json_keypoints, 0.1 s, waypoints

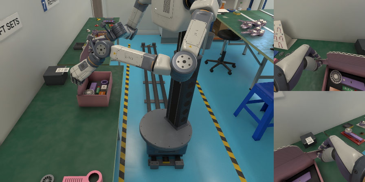R 495 -194 181, 65 17 -74, 26 -97 0, 0, tips 13 43 123, 16 56 126, 7 44 72, -10 40 64, -21 39 58. L 641 53 183, 4 -43 -90, -100 -7 -1, 0, tips 14 -43 123, 16 -57 125, 6 -44 73, -10 -40 65, -22 -39 58. Camera 779 826 671, -41 -69 -60, -86 51 0
{"right": {"points": [417.5, -214.5, 270.2, 492.3, -184.2, 180.9, 497.6, -203.5, 180.9], "thumb": [13.1, 43.0, 123.1], "index": [16.2, 56.4, 125.7], "middle": [6.7, 43.6, 72.0], "ring": [-9.6, 40.5, 64.0], "little": [-21.4, 39.3, 58.3]}, "left": {"points": [635.8, 105.2, 291.4, 630.5, 52.5, 183.3, 650.5, 53.9, 183.5], "thumb": [13.7, -43.1, 123.1], "index": [16.0, -57.5, 125.5], "middle": [6.4, -43.7, 72.9], "ring": [-9.6, -40.4, 64.9], "little": [-21.5, -39.2, 58.5]}}

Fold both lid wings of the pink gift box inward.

{"right": {"points": [417.7, -207.7, 270.2, 492.7, -177.6, 180.9, 498.0, -197.8, 181.0], "thumb": [18.1, 61.0, 115.1], "index": [20.0, 32.9, 114.2], "middle": [6.7, 43.9, 68.1], "ring": [-9.6, 40.5, 61.0], "little": [-20.3, 40.3, 54.6]}, "left": {"points": [631.8, 102.6, 290.4, 625.7, 49.5, 182.4, 646.5, 51.1, 182.5], "thumb": [17.7, -61.1, 115.1], "index": [19.6, -35.3, 115.8], "middle": [6.4, -43.9, 68.6], "ring": [-9.5, -40.4, 60.5], "little": [-20.4, -40.2, 55.2]}}
